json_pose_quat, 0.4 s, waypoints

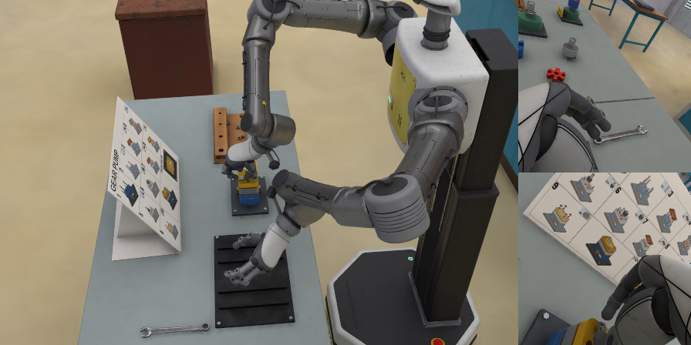R 568 40 115, -2 -22 -98, 99 -14 1, 5, tips 17 35 122, 18 67 123, 7 46 79, -11 44 71. L 596 383 157, 76 -27 -59, -18 -96 21, 68, tips 12 -9 134, 26 -93 135, 7 -93 135, -11 -44 71. Base. Camera 554 1336 1279, -2 -75 -66, -100 6 -3
{"right": {"position": [0.568, 0.040, 0.115], "rotation": [0.076, 0.751, 0.651, -0.079], "gripper": 0.005, "thumb": [0.017, 0.035, 0.122], "index": [0.018, 0.067, 0.123], "middle": [0.007, 0.046, 0.079], "ring": [-0.011, 0.044, 0.071]}, "left": {"position": [0.596, 0.383, 0.157], "rotation": [0.135, 0.890, -0.038, 0.435], "gripper": 0.068, "thumb": [0.012, -0.009, 0.134], "index": [0.026, -0.093, 0.135], "middle": [0.007, -0.093, 0.135], "ring": [-0.011, -0.044, 0.071]}, "base": [0.000, 0.000, 0.000]}

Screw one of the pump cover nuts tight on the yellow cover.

{"right": {"position": [0.568, 0.039, 0.112], "rotation": [0.084, 0.647, 0.755, -0.063], "gripper": 0.000, "thumb": [0.019, 0.043, 0.122], "index": [0.018, 0.064, 0.124]}, "left": {"position": [0.596, 0.382, 0.157], "thumb": [0.011, -0.008, 0.134], "ring": [-0.011, -0.043, 0.071]}}
